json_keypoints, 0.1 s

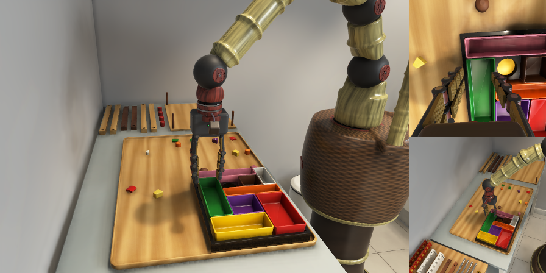R 521 406 944, 0 0 -100, -95 -33 1, 52. Base. Camera 422 1164 1379, 13 -91 -39, -99 -15 3
{"arm": {"points": [521.5, 406.7, 1064.2, 555.0, 418.0, 944.0, 487.1, 394.6, 944.4]}, "base": [0.0, 0.0, 0.000]}

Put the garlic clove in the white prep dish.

{"arm": {"points": [562.0, 370.5, 1073.6, 583.4, 377.0, 953.4, 539.3, 363.1, 953.7]}, "base": [-0.1, 0.0, 0.000]}
